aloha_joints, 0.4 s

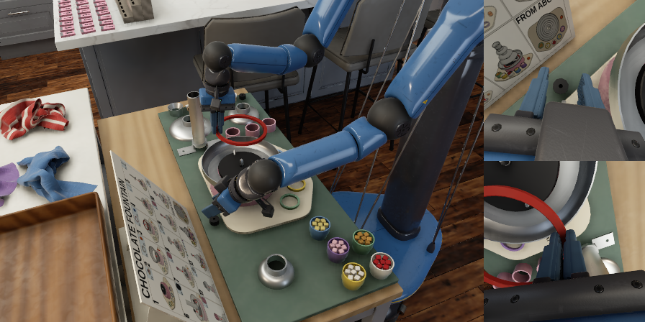R joints -12 27 83 -1 -105 112, 595 -108 163, 8 0 -100, 98 -17 8, 7. L joints 1 26 59 36 -62 -62, 683 113 85, 43 -51 -75, -77 -64 0, 41. Torso joints 687. Base. Camera 845 814 835, -25 -72 -64, -93 36 -3
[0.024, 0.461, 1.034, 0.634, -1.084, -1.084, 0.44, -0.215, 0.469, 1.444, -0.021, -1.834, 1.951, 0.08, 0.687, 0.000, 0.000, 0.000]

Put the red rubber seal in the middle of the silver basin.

[0.023, 0.460, 1.038, 0.633, -1.085, -1.083, 0.44, -0.339, 0.693, 1.015, -0.002, -1.697, 2.084, 0.00, 0.687, 0.000, 0.000, 0.000]
